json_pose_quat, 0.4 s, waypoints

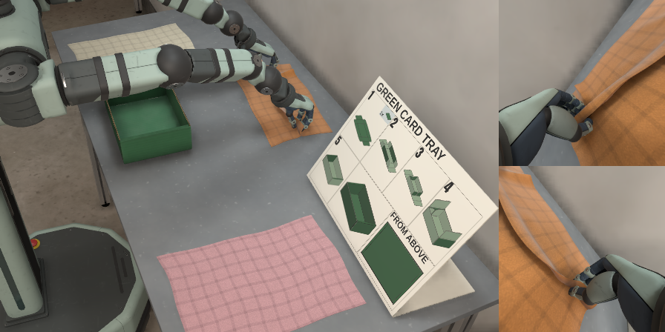R 718 -114 13, 4 0 -100, 100 8 4, 0, tips 12 29 105, 18 39 105, 3 39 106, -11 38 102. L 712 143 11, 1 -1 -100, -100 -3 -1, 16, tips 14 -33 101, 17 -59 104, 4 -63 104, -10 -68 102. Base. Camera 187 -1219 982, 25 69 -68, 95 -32 2
{"right": {"position": [0.718, -0.114, 0.013], "rotation": [0.012, 0.679, 0.734, 0.013], "gripper": 0.000, "thumb": [0.012, 0.029, 0.105], "index": [0.018, 0.039, 0.105], "middle": [0.003, 0.039, 0.106], "ring": [-0.011, 0.038, 0.102]}, "left": {"position": [0.712, 0.143, 0.011], "rotation": [0.002, -0.718, 0.697, -0.007], "gripper": 0.016, "thumb": [0.014, -0.033, 0.101], "index": [0.017, -0.059, 0.104], "middle": [0.004, -0.063, 0.104], "ring": [-0.010, -0.068, 0.102]}, "base": [0.000, 0.000, 0.000]}

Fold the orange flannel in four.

{"right": {"position": [0.717, -0.115, 0.007], "rotation": [0.011, 0.678, 0.735, 0.009], "thumb": [0.016, 0.059, 0.091], "index": [0.015, 0.023, 0.095], "middle": [0.004, 0.029, 0.101]}, "left": {"position": [0.710, 0.143, 0.005], "rotation": [0.000, -0.717, 0.697, -0.004], "gripper": 0.000, "thumb": [0.015, -0.047, 0.096], "index": [0.017, -0.042, 0.101], "middle": [0.004, -0.048, 0.102], "ring": [-0.010, -0.051, 0.102]}}
